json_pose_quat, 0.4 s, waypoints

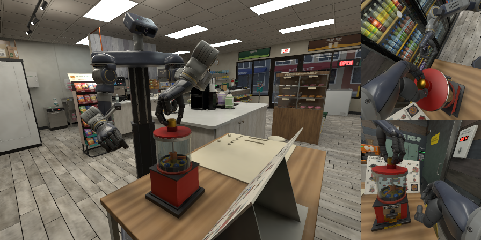R 536 -149 1086, 35 55 -76, 92 -6 38, 8, tips 17 31 106, 18 64 108, 7 43 74, -10 40 66, -21 39 59. L 613 -4 1189, 0 -1 -100, 15 99 -1, 27, tips 15 -24 125, 24 -65 125, 6 -66 126, -10 -42 56, -22 -41 51. Base. Camera 1130 -170 1314, -91 35 -22, 37 93 -4
{"right": {"position": [0.536, -0.149, 1.086], "rotation": [0.067, -0.643, -0.683, -0.341], "gripper": 0.008, "thumb": [0.017, 0.031, 0.106], "index": [0.018, 0.064, 0.108], "middle": [0.007, 0.043, 0.074], "ring": [-0.010, 0.040, 0.066], "little": [-0.021, 0.039, 0.059]}, "left": {"position": [0.613, -0.004, 1.189], "rotation": [0.000, -0.077, -0.997, 0.003], "gripper": 0.027, "thumb": [0.015, -0.024, 0.125], "index": [0.024, -0.065, 0.125], "middle": [0.006, -0.066, 0.126], "ring": [-0.010, -0.042, 0.056], "little": [-0.022, -0.041, 0.051]}, "base": [0.000, 0.000, 0.000]}

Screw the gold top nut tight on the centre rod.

{"right": {"position": [0.536, -0.148, 1.086], "rotation": [0.066, -0.643, -0.683, -0.340], "thumb": [0.018, 0.030, 0.106], "little": [-0.021, 0.040, 0.059]}, "left": {"position": [0.613, -0.003, 1.190], "rotation": [0.001, 0.119, -0.993, 0.002], "gripper": 0.031, "index": [0.024, -0.069, 0.125], "middle": [0.006, -0.070, 0.126], "ring": [-0.010, -0.041, 0.058], "little": [-0.022, -0.040, 0.053]}}
